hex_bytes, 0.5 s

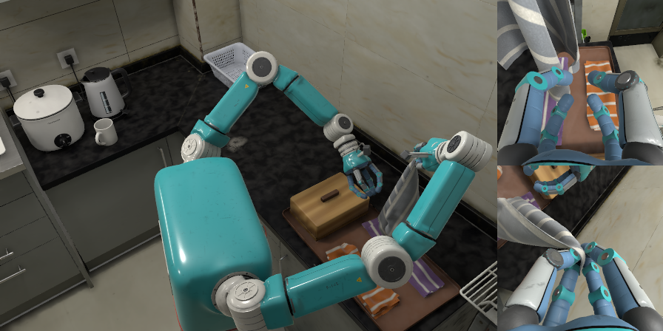R 385 811 849, -14 71 69, 73 -40 55, 0, tips 0 -3 123, 7 0 125, 0 8 128, -5 0 127. L 289 987 900, 37 53 -76, -46 -60 -65, 27, tips 0 21 123, 20 0 123, 0 -20 123, -21 0 124. Base. Camera 1259, -5 69 72, 100 7 0

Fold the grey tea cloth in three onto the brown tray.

800800800800800800FFF800800800800800800800800800800800800800800800800800800C87800800800800800800800800800800800800800800800
